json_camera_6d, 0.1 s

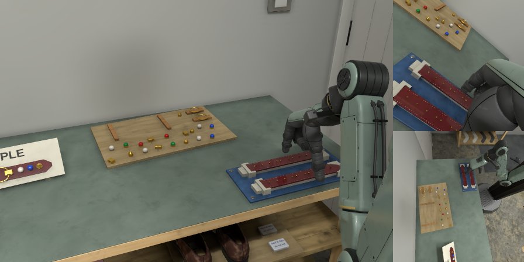R 247 68 879, 4 89 45, -35 -41 84, 81, tips 20 -11 148, 21 124 149, 8 53 95, -13 48 80. Base. Camera 1393, -1 -88 -48
{"arm": {"position": [0.247, 0.068, 0.879], "rotation": [-0.937, 0.186, -0.294, -0.346, -0.411, 0.843], "gripper": 0.081, "thumb": [0.020, -0.011, 0.148], "index": [0.021, 0.124, 0.149], "middle": [0.008, 0.053, 0.095], "ring": [-0.013, 0.048, 0.080]}, "base": [0.000, 0.000, 0.000]}

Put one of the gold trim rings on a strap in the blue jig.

{"arm": {"position": [0.247, 0.068, 0.879], "rotation": [-0.937, 0.186, -0.295, -0.347, -0.411, 0.843], "gripper": 0.082, "thumb": [0.019, -0.013, 0.147], "index": [0.020, 0.125, 0.148], "middle": [0.008, 0.052, 0.089], "ring": [-0.013, 0.048, 0.080]}, "base": [0.000, 0.000, 0.000]}
